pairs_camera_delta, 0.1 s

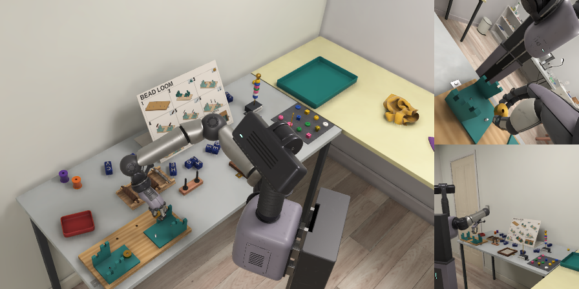R -203 233 1617, -6 73 69, 78 46 -42, 20, tips 13 22 104, 20 54 105, 5 56 105, -8 36 47. Base. Camera 2210, 7 -73 -68

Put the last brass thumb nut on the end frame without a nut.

position x=-8 y=+49 z=+16 rotation rx=+0.4 ry=-7.6 rz=-7.2 grip=-15 thumb thumb_x=+1 thumb_y=+11 thumb_z=-3 index index_x=-1 index_y=-6 index_z=-2 middle middle_x=+0 middle_y=-6 middle_z=-2 ring ring_x=+0 ring_y=+0 ring_z=+0 | base forward=+0 left=+0 turn_left=+0.0
